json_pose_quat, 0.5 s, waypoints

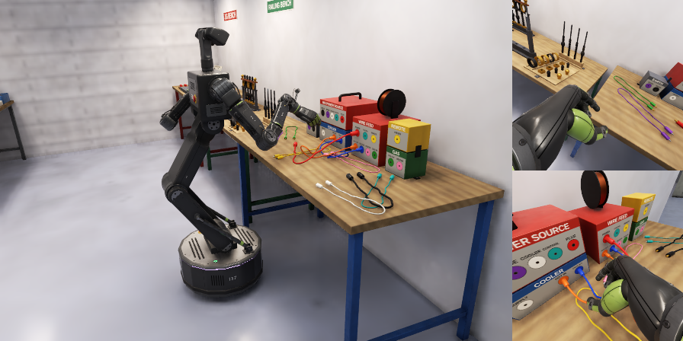R 565 -166 968, 53 34 -77, 53 -85 -1, 23, tips 14 21 124, 15 74 125, 6 43 74, -10 41 66, -21 39 59. L 163 443 969, 54 -61 -58, -75 -66 0, 19, tips 14 -23 124, 15 -71 125, 6 -43 74, -10 -40 66, -21 -39 59. Base. Camera -430 -1994 1457, 31 89 -34, 94 -34 -5
{"right": {"position": [0.565, -0.166, 0.968], "rotation": [0.097, -0.905, -0.259, -0.323], "gripper": 0.023, "thumb": [0.014, 0.021, 0.124], "index": [0.015, 0.074, 0.125], "middle": [0.006, 0.043, 0.074], "ring": [-0.010, 0.041, 0.066], "little": [-0.021, 0.039, 0.059]}, "left": {"position": [0.163, 0.443, 0.969], "rotation": [0.187, 0.811, -0.364, 0.419], "gripper": 0.019, "thumb": [0.014, -0.023, 0.124], "index": [0.015, -0.071, 0.125], "middle": [0.006, -0.043, 0.074], "ring": [-0.010, -0.040, 0.066], "little": [-0.021, -0.039, 0.059]}, "base": [0.000, 0.000, 0.000]}

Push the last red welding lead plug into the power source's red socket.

{"right": {"position": [0.503, -0.043, 0.876], "rotation": [0.172, -0.821, -0.443, -0.316], "thumb": [0.014, 0.020, 0.124], "middle": [0.006, 0.044, 0.073], "ring": [-0.010, 0.041, 0.065]}, "left": {"rotation": [0.186, 0.811, -0.364, 0.419], "index": [0.014, -0.071, 0.125], "little": [-0.021, -0.039, 0.060]}}
